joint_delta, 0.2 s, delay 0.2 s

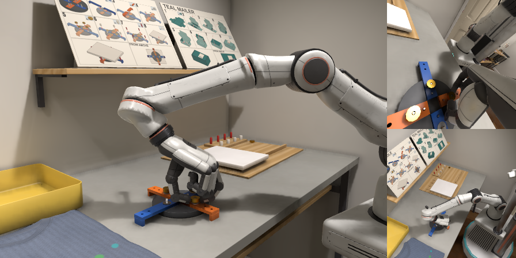R joints -58 48 59 -54 143 128, 367 466 22, 0 -1 -100, -58 -82 1, 10, tips 21 44 154, 25 86 157, 9 64 89, -14 61 79, -31 59 73. Torso joints 368. Base. Camera -263 913 358, 81 -56 -18, -57 -82 0

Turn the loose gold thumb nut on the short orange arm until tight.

R500501499501500501511t502493500i499509500m500499508r500497506l500498506
